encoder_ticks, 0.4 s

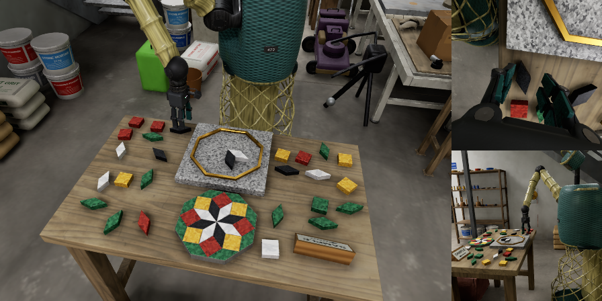R joints 157 42 -10 139 98 34 -15, 449 -391 71, 0 0 -100, 91 -41 0, 53. Torso joints 634. Base. Camera 1458 -282 852, -72 5 -69, 6 100 1
3838,2528,1939,3631,3168,2430,1873,53,634,0,0,2048

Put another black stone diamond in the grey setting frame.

3846,2533,1913,3634,3157,2430,1853,53,634,0,0,2048
